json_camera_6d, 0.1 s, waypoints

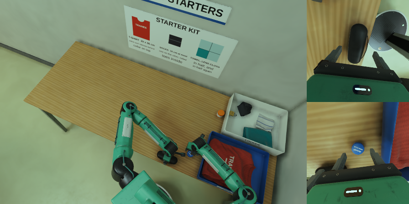R 283 366 1425, -4 47 88, 92 36 -15, 76. L 103 395 1401, -3 49 87, -40 80 -45, 100. Base. Camera 2303, 3 -48 -88
{"right": {"position": [0.283, 0.366, 1.425], "rotation": [0.391, -0.805, 0.446, 0.920, 0.363, -0.151], "gripper": 0.076}, "left": {"position": [0.103, 0.395, 1.401], "rotation": [0.917, 0.360, -0.172, -0.398, 0.797, -0.455], "gripper": 0.100}, "base": [0.000, 0.000, 0.000]}

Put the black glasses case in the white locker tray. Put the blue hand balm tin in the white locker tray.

{"right": {"position": [0.281, 0.378, 1.445], "rotation": [0.391, -0.808, 0.440, 0.920, 0.360, -0.158], "gripper": 0.076}, "left": {"position": [0.103, 0.405, 1.421], "rotation": [0.917, 0.356, -0.178, -0.397, 0.797, -0.454], "gripper": 0.100}, "base": [0.000, 0.000, 0.000]}
